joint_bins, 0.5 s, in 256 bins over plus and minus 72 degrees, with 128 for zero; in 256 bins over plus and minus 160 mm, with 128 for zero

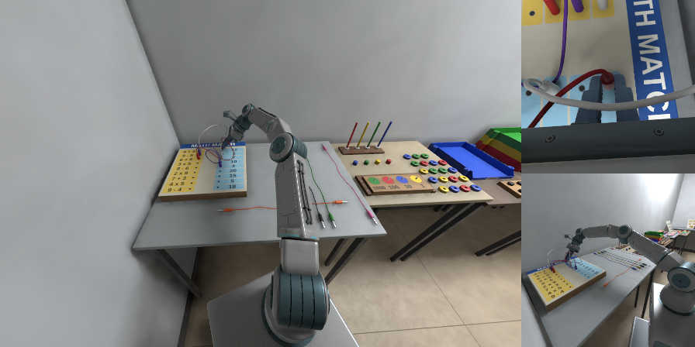R joints 28 65 47 45 -1 70 -78, 785 -11 75, 22 63 -74, 94 -33 -1, 13. Torso joints 370. Base. Head -23 43. Camera -1 117 587, 67 -29 -68, -39 -92 0

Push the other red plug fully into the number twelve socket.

128 130 128 130 128 125 127 0 128 128 128 128 128 128
